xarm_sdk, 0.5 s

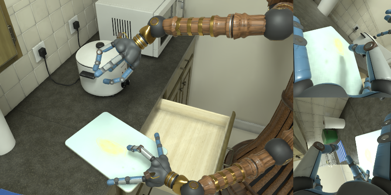R 956 -216 1211, 84 0 -54, -42 64 -64, 39, tips 0 -30 179, 145 0 159, 0 29 179, -146 0 158. L 923 1 940, 49 -87 -5, 3 -4 100, 64, tips 0 42 179, 144 0 159, 0 -42 179, -146 0 157. Camera 1132 694 1896, -28 -69 -67, -93 38 -1
right.set_servo_cartesian([955.7, -215.7, 1210.6, -130.1, 32.8, -114.2])
right.set_gripper_position(172)
right.move_thumb(0.0, -29.7, 178.7)
right.move_index(144.7, 0.0, 158.8)
right.move_middle(0.0, 29.4, 178.9)
right.move_ring(-145.7, 0.0, 157.9)
left.set_servo_cartesian([922.9, 0.7, 940.2, 93.0, 0.2, 29.7])
left.set_gripper_position(279)
left.move_thumb(0.0, 41.9, 179.0)
left.move_index(144.1, 0.0, 159.4)
left.move_middle(-0.2, -41.9, 178.9)
left.move_ring(-146.2, -0.1, 157.4)

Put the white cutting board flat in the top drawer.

right.set_servo_cartesian([956.3, -214.7, 1210.5, -130.1, 32.7, -114.2])
right.set_gripper_position(171)
right.move_thumb(0.0, -29.6, 178.2)
right.move_index(148.1, -0.1, 155.2)
right.move_middle(0.0, 29.3, 178.7)
right.move_ring(-145.6, 0.0, 158.0)
left.set_servo_cartesian([921.9, 1.2, 939.9, 93.0, 0.3, 29.7])
left.set_gripper_position(237)
left.move_thumb(0.0, 36.9, 179.0)
left.move_index(146.2, 0.0, 157.3)
left.move_middle(-0.2, -36.9, 178.8)
left.move_ring(-145.9, -0.1, 157.5)
